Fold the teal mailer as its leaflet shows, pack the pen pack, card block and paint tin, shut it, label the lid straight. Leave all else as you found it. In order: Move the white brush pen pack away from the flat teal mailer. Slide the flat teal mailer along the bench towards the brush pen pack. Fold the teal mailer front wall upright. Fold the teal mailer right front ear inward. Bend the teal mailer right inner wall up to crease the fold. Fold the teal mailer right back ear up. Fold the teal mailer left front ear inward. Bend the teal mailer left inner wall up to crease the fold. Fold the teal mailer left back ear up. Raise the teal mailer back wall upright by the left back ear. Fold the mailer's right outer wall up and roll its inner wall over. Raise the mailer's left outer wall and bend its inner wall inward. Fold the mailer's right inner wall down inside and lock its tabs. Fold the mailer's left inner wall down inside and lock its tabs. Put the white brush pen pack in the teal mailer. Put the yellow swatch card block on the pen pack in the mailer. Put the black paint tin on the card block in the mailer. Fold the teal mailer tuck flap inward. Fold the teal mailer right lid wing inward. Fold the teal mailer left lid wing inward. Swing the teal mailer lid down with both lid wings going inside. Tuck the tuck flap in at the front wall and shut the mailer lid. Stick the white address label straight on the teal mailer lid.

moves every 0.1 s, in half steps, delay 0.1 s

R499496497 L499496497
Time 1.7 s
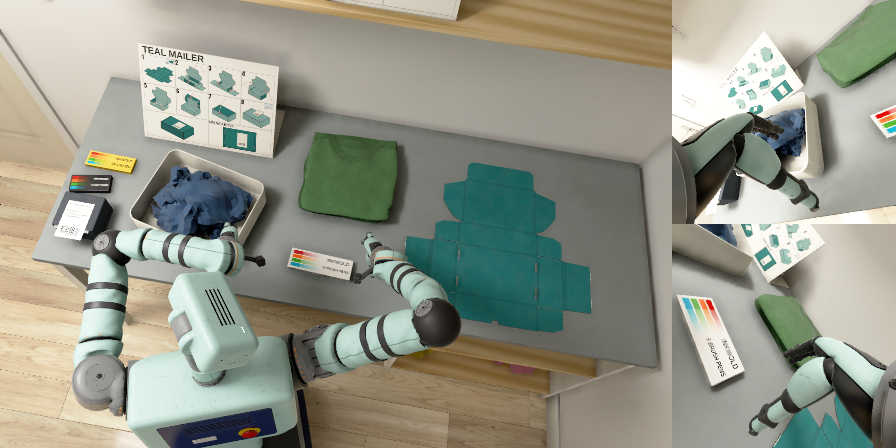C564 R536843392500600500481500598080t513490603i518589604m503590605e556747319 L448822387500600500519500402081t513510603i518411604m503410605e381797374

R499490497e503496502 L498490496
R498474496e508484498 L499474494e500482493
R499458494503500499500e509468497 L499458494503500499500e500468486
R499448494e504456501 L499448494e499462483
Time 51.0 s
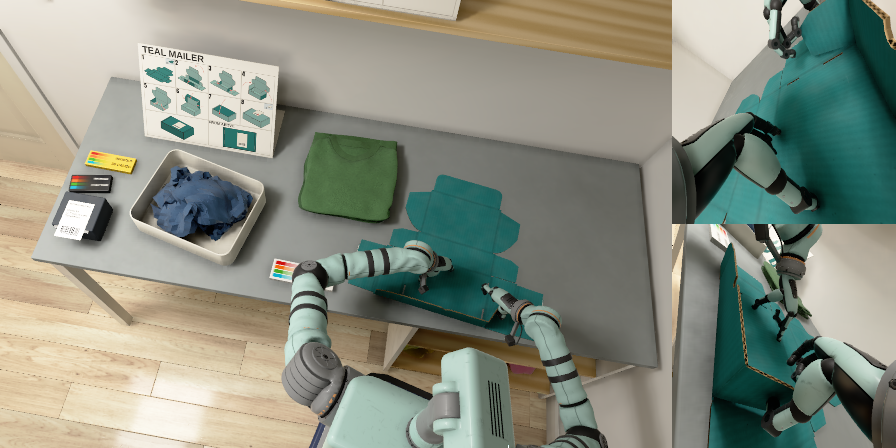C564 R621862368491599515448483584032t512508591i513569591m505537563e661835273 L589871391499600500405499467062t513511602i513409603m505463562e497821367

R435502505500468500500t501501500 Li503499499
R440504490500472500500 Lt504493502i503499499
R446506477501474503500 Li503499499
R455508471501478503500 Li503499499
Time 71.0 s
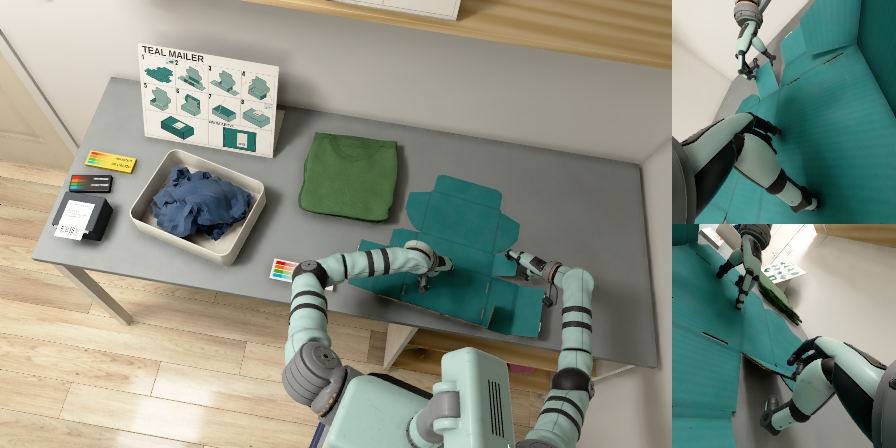C564 R645866397480596521435471570032t513509591i513569591m505537563e652822304 L589871391499600500405499467062t513511602i513409603m505463562e496821367

R465476510
R465464510 Li502499499
R465462510 Li502499499
R462468511 Li502499499
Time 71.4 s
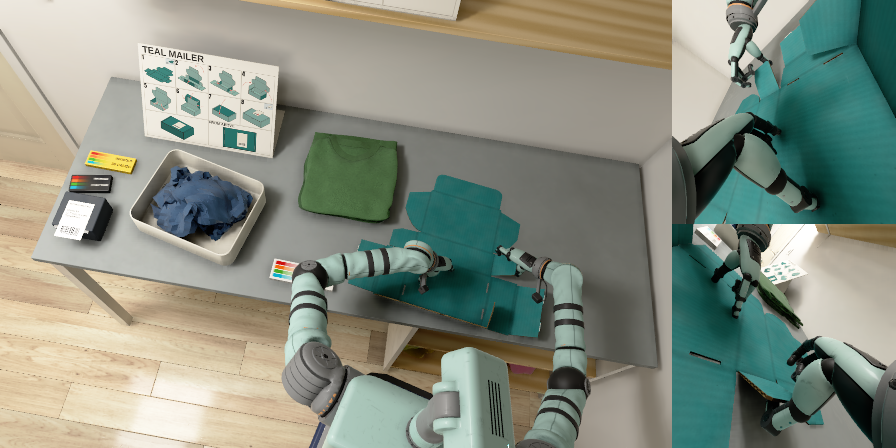C564 R637863399481596521435471570032t513509591i513569591m505537563e651823304 L589871391499600500405499467062t513511602i513409603m505463562e496821367

R456474512 Li502499499
R452484514 Li502499499
R451496516e485496516 Li502499499
R451506516 Li502499499
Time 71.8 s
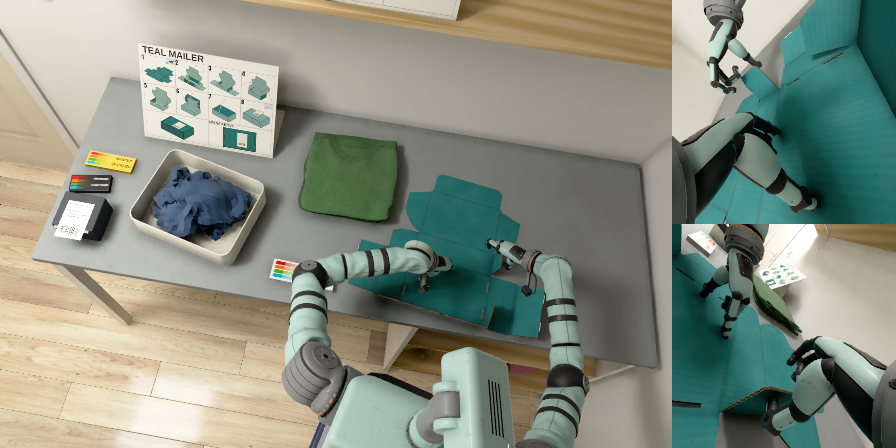C564 R628857402480596521435471570032t512509591i513569591m505537563e650822306 L589871391499600500405499468062t513511602i513409603m505463562e496821367

R452516514 Li502499499
R456524512 Li502499499
R462530511 Li502499499
R471536508 Li502499499
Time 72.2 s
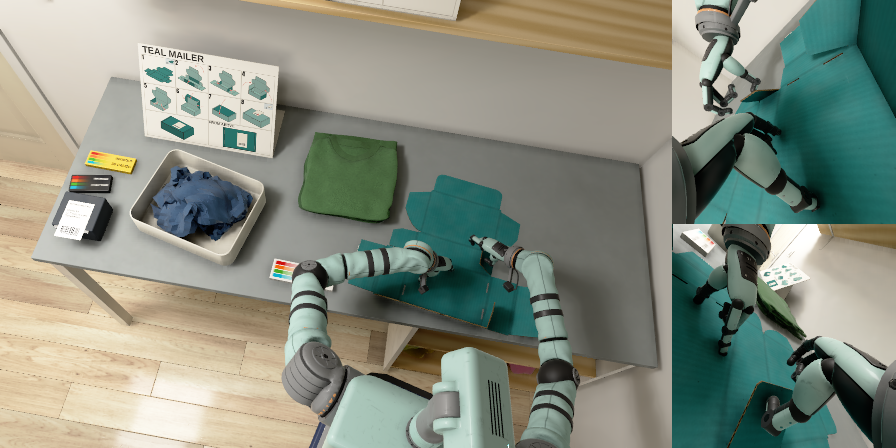C564 R617861405480596521435471570032t512509591i513569591m505537563e645823309 L589871391499600500405499468062t513511602i513409603m505463562e497821367

R480536506t501501500 Li502499499
R488520504 Li502499499
R497506501 Li502499499
Li502499499
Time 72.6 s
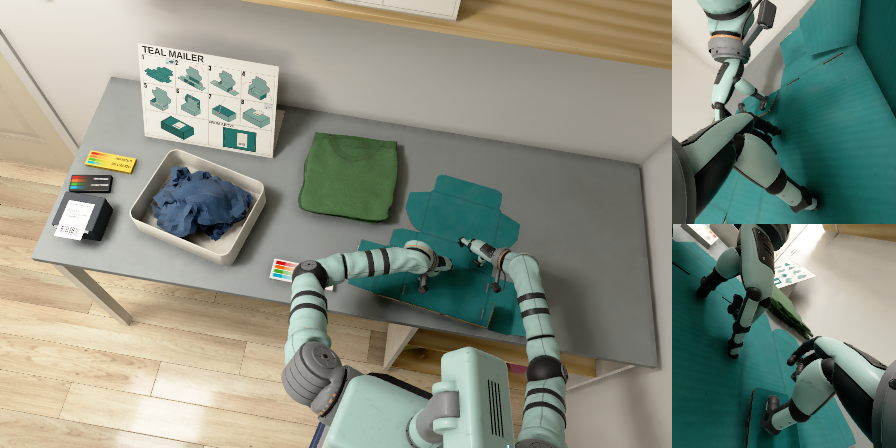C564 R612868406480596521435471570031t513509591i513569591m505537563e639825311 L589871391499600500405499468062t513511602i513409603m505463562e497821367

R504496498500498500500 Li502499499
R512482493500494500500t500499500 Li502499499
R518470488500490500500 Li502499499
R521466485500486500500 Li502499499
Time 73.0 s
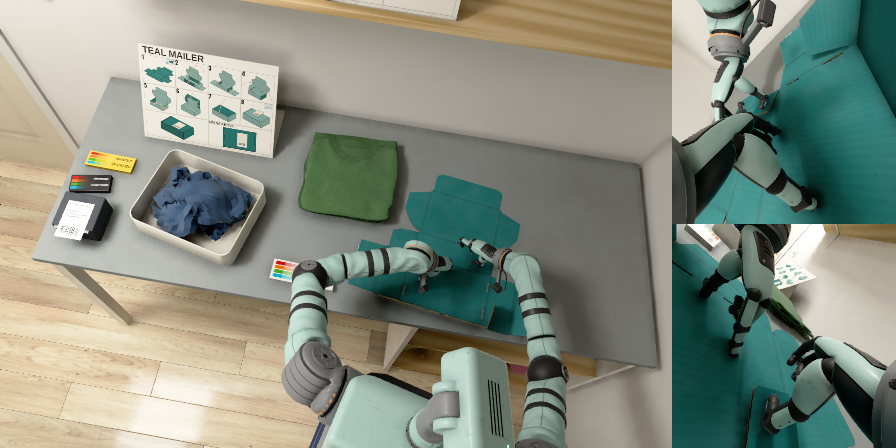C564 R613866406480596521433471569031t513510591i513569591m505537563e641824310 L589871391499600500405499468062t513511602i513409603m505463562e497821367

R521466485500486500500 Li502499499
R514478490 Li502499499
R505492496499498502500 Li502499499
Li502499499
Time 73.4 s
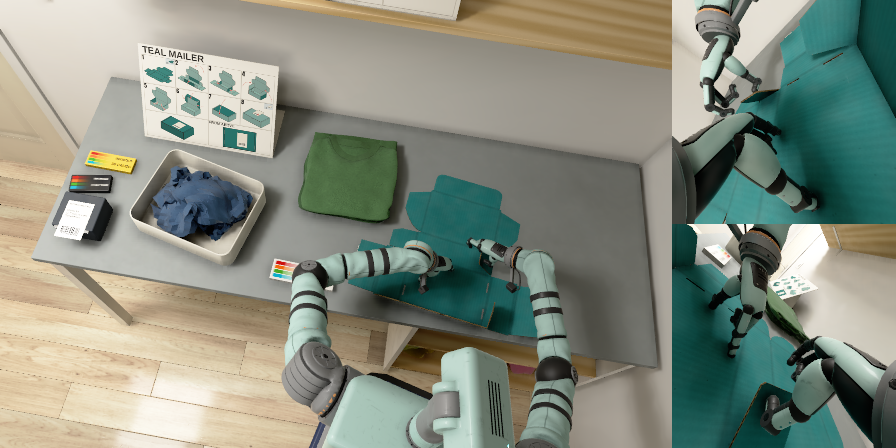C564 R617860403479596520428471563032t513509591i513569591m505537563e644822310 L589871391499600500405499468062t513511602i513409603m505463562e497821367

Li502499499
Li502499499
Li502499499
Rt499500500 Li502499499
Li502499499
Li502499499
Li502499499
Li502499499
Li502499499
Li502499499
Rt501500500 Li502499499
Li502499499
Li502499499
Li502499499
Li502499499
Li502499499
Li502499499
Li502499499
Li502499499
Rt500501500 Li502499499
Li502499499
Li502499499
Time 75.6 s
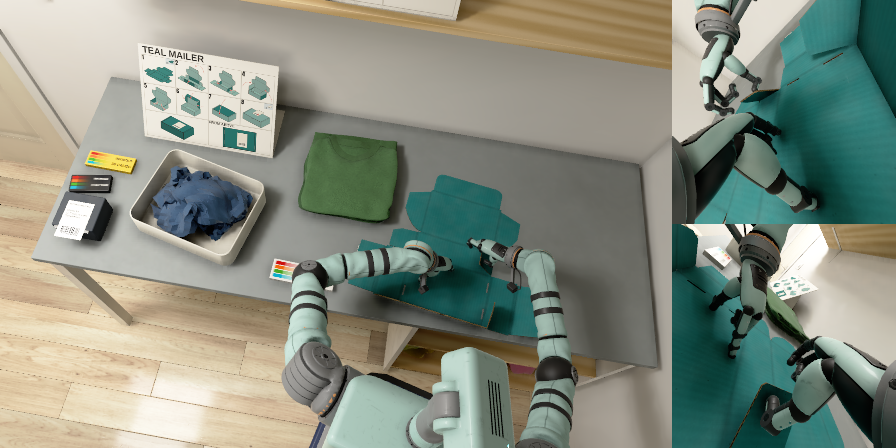C564 R617860403478596519428471563032t513509591i513569591m505537563e644822310 L589871391499600500405499468062t513511602i513409603m505463562e497821367

Li502499499
Li502499499
Li502499499
Rt500499500 Li502499499
Li502499499
Li502499499
Li502499499
Li502499499
R501496491500504500500t501497504i500504505 L499510497t501493503i500504502
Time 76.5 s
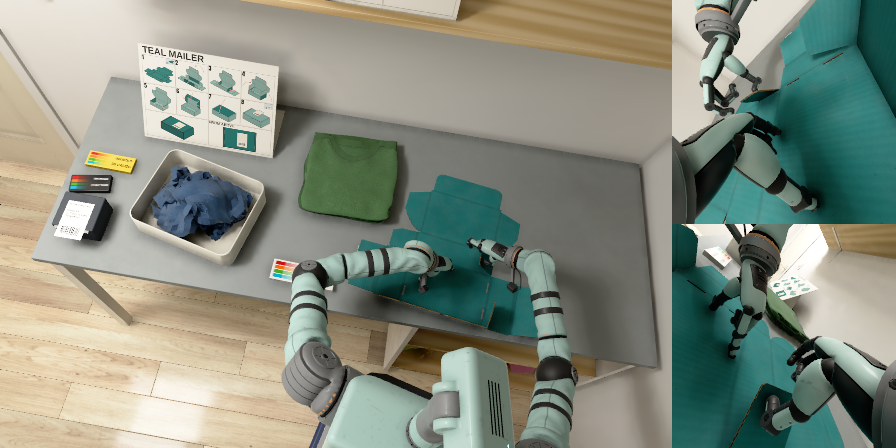C564 R617860403478596519428471563032t513509591i513569591m505537563e644822310 L589871391499600500405499468062t513511602i513409603m505463562e497821367

R500486460498514499500t500493509i500510511 L499478497499498497500t500488499i500510501
R492474435494520494500t500488512i500514512 L497442498501496498500t500482492i500513497
R466464442486520489500t498485508i500511507 L486418496502494497500t499485488i500511494
R445464460479518484500t501489504 L467420488503492492500t499494492i500511488
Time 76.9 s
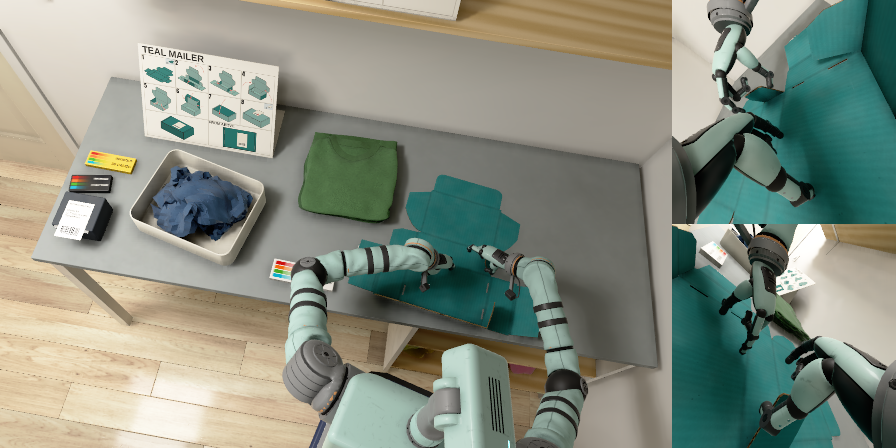C564 R617857396482597519433474570045t513501600i513581602m505537563e652826301 L589865391499600500406499466045t514499602i513420604m505463562e495818369

R436470473476516482500t500495501i500504500 L437442480505490489500t499498494i500504494
R442492479476512482500t500498500 L415464473504490486500i500503494
R461532487483508486500 L406478468505490484500t500495499i500503501
R478564493490506493500 L405490462506490487500t500500499i500500499
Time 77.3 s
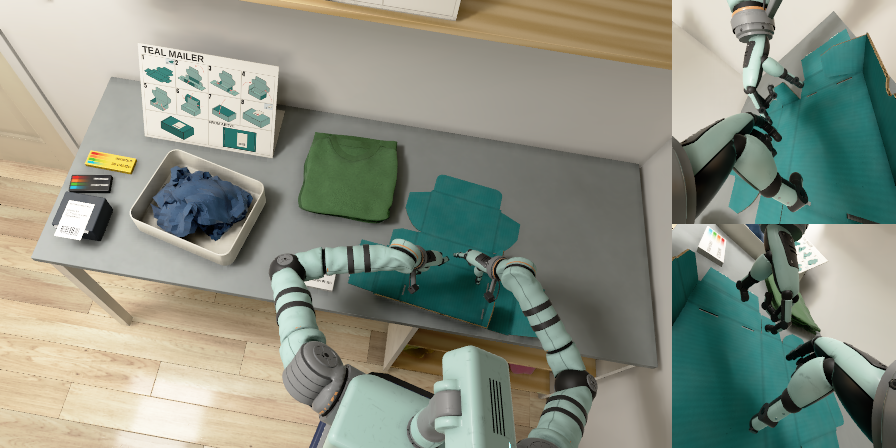C564 R605853388497600504441495580059t513491604i513589604m505537563e653820304 L577852387508600504409509460033t513491592i513429594m505463562e479814368

R492576495497502498500t500499500 L409504457504492491500i500501498
R501574496 L412518455502494494500i500500497
R502554497 L416530453501494498500t500501500
R499532497 L428540449499492502500
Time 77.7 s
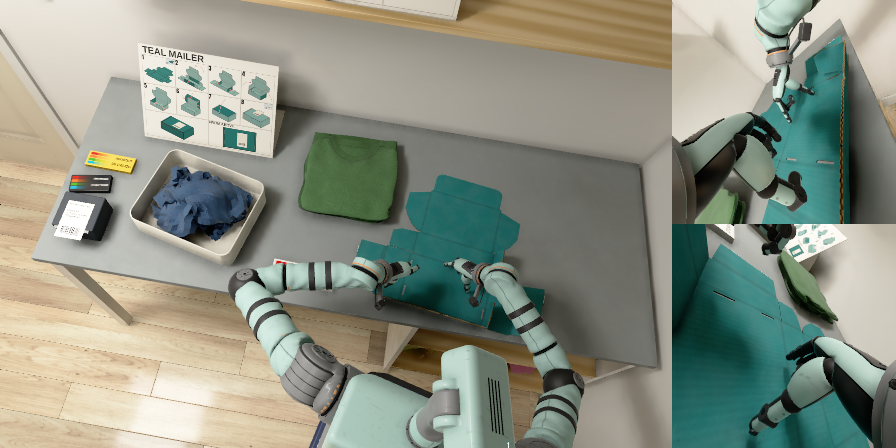C564 R603869388500600500442500582060t513490603i513589604m505537563e648826303 L557852379516598508413518454032t513491591i513431592m505463562e456814356

R497520498 L461550446499484502500
R496522499i501500500 L497552460499478502500
Rt502502501 L531532508499480502500
Rt503503501i503501500 L548514551499488502500
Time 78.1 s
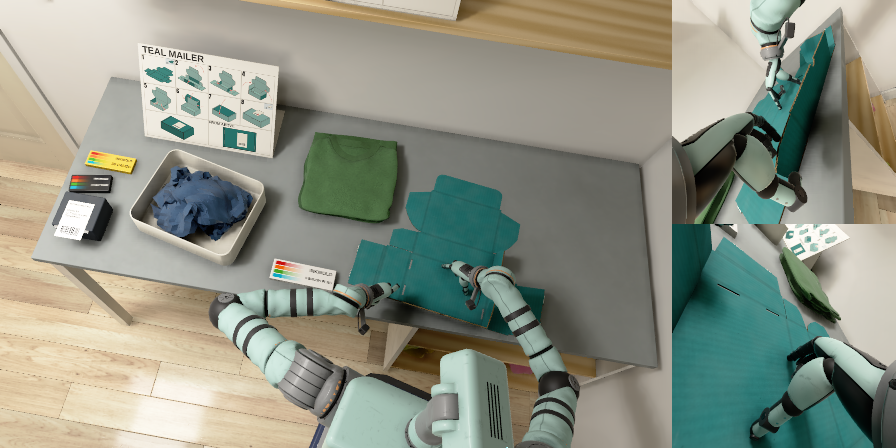C564 R602871387500600501442499582063t510487602i510588604m505537563e647827303 L548863368515598510419518445032t513491591i513430591m505463562e449821344

Rt504504502i504502500 L545496563500502500500
Rt504505502 L541484558500516500500
Rt504506503i504502500 L549482546500524500500
Ri504502500 L560486532501528498500
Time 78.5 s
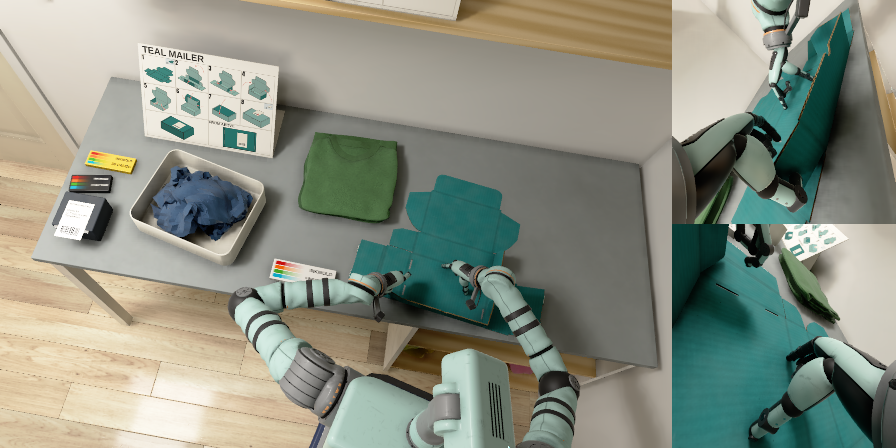C564 R602871388499600501442499582063t511486602i512588604m505537563e647827303 L557863379514599510418517445032t513492591i513430591m505463562e459823352

Rt505507503 L568488513501530498500t500499500
Rt505507503i504503500 L567492496500530500500
Rt505508503 L562498478498530499500
L551502466498530499500
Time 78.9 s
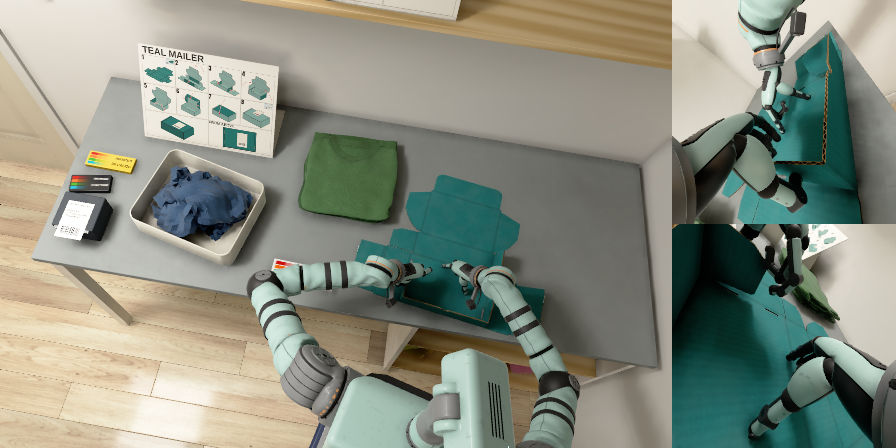C564 R602871388500600501443499582063t512487602i512588604m505537563e647827303 L572861382516599507408517465032t512492591i513430591m505463562e471820361

Rt504509503 L537506457500528500500t501498499
Rt504509503 L528508454500524500500
L518508454498518499500t501499499
Rt504510503 L511508462498514499500
